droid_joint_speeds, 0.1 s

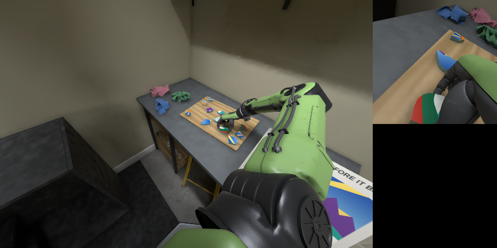R joints -53 98 64 43 92, 373 -581 31, -5 18 -98, 97 25 0, 32, tips 15 14 124, 15 78 125, 6 43 71, -10 40 63. Torso joints 675. Base. Head -40 45. Camera 112 -56 616, 54 -45 -71, -64 -77 0

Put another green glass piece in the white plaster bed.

[0.09, 0.03, -0.27, 0.53, 0.17, 0.82, 0.000, 0.000, 0.000, 0.000, 0.000, 0.000, 0.000, 0.000, 0.000, 0.000, 0.000, 0.000, -0.003, 0.000, 0.000, 0.00, 0.00, 0.00]
